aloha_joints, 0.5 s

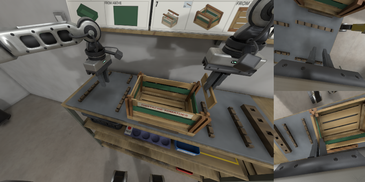R joints 108 58 -88 116 -75 100 -107, 382 -229 211, 3 0 -100, 23 97 1, 5. L joints 101 44 -93 101 -82 93 -45, 446 184 153, 0 0 -100, -98 21 0, 22. Torso joints 409. Base. Camera 121 7 425, 71 6 -70, 8 -100 0
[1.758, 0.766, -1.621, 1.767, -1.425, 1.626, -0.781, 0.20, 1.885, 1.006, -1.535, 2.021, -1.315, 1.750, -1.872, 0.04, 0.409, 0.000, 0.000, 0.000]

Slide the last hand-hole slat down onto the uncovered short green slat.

[1.758, 0.766, -1.621, 1.767, -1.425, 1.625, -0.781, 0.20, 1.880, 1.001, -1.536, 2.035, -1.323, 1.745, -1.871, 0.00, 0.409, 0.000, 0.000, 0.000]
